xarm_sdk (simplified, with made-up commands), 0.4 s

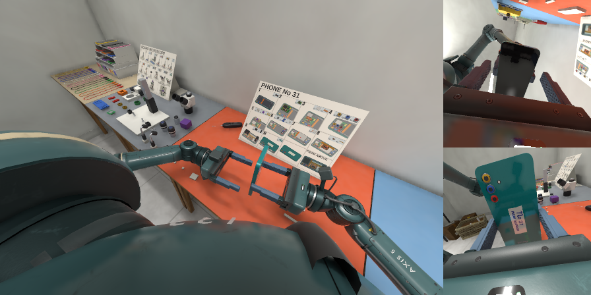R 358 51 190, 0 100 0, 100 0 0, 78. L 357 101 160, 0 -100 0, 100 0 0, 94. Base. Head 28 47. Camera 100 38 558, 60 32 -73, 47 -88 0
right.set_servo_cartesian([357.6, 50.6, 190.4, 129.0, -89.6, 141.1])
right.set_gripper_position(600)
left.set_servo_cartesian([357.3, 101.4, 160.1, 157.0, 89.9, 67.0])
left.set_gripper_position(726)
base.move(0.0, 0.0, 0.0)
head.move(28.3, 47.0)

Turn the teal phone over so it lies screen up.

right.set_servo_cartesian([357.5, 50.6, 190.9, 113.4, -89.7, 156.7])
right.set_gripper_position(580)
left.set_servo_cartesian([358.0, 83.2, 163.3, 37.4, 89.5, -53.1])
base.move(0.1, 0.1, 0.0)
